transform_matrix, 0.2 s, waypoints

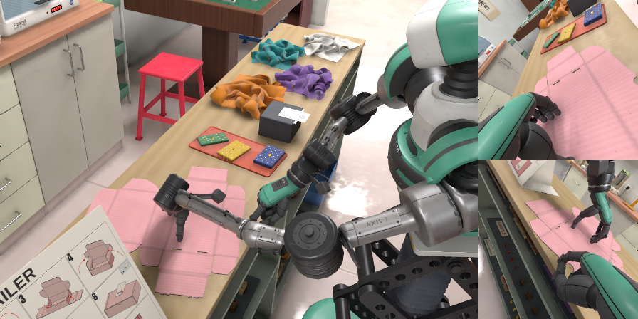R 370 -5 16, -2 9 -100, 97 26 0, 0, tips 33 78 95, 28 110 121, 5 40 64, -10 38 59, -22 37 55. L 600 24 17, 1 -1 -100, -18 98 -1, 69, tips 15 -4 124, 21 -88 125, 4 -88 125, -12 -90 122, -27 -92 108. Base. Camera 410 885 873, 5 -80 -59, -99 -10 5
right matrix: -0.261 0.965 -0.022 0.370 0.961 0.262 0.094 -0.005 0.097 0.003 -0.995 0.016; gripper: 0.000; thumb: 0.033 0.078 0.095; index: 0.028 0.110 0.121; middle: 0.005 0.040 0.064; ring: -0.010 0.038 0.059; little: -0.022 0.037 0.055
left matrix: -0.984 -0.177 0.013 0.600 -0.177 0.984 -0.006 0.024 -0.012 -0.008 -1.000 0.017; gripper: 0.069; thumb: 0.015 -0.004 0.124; index: 0.021 -0.088 0.125; middle: 0.004 -0.088 0.125; ring: -0.012 -0.090 0.122; little: -0.027 -0.092 0.108
base: 0.000 0.000 0.000

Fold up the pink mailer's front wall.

right matrix: -0.260 0.965 -0.025 0.374 0.961 0.262 0.095 -0.004 0.098 0.001 -0.995 0.013; middle: 0.005 0.041 0.064; ring: -0.010 0.038 0.058; little: -0.021 0.037 0.055
left matrix: -0.984 -0.179 0.003 0.599 -0.179 0.984 0.017 0.026 -0.006 0.016 -1.000 -0.001; gripper: 0.072; thumb: 0.016 -0.004 0.124; index: 0.021 -0.091 0.126; middle: 0.004 -0.091 0.127; little: -0.027 -0.092 0.109
